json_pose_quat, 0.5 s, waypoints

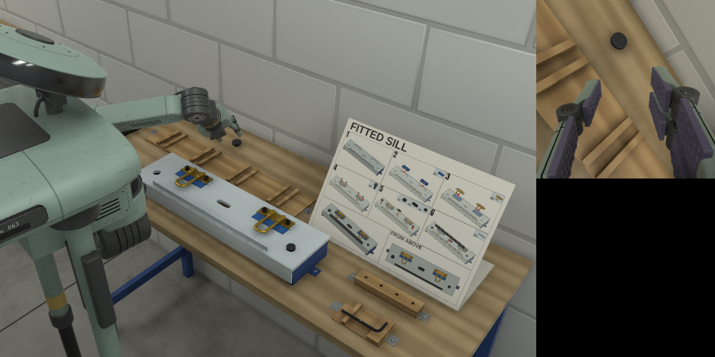R 700 229 118, 62 32 -72, 76 -48 44, 48. Base. Camera -156 -898 976, 54 60 -59, 75 -67 1
{"arm": {"position": [0.700, 0.229, 0.118], "rotation": [0.040, 0.774, 0.510, 0.372], "gripper": 0.048}, "base": [0.000, 0.000, 0.000]}

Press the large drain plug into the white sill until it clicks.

{"arm": {"position": [0.712, 0.263, 0.092], "rotation": [0.038, 0.768, 0.514, 0.381]}}
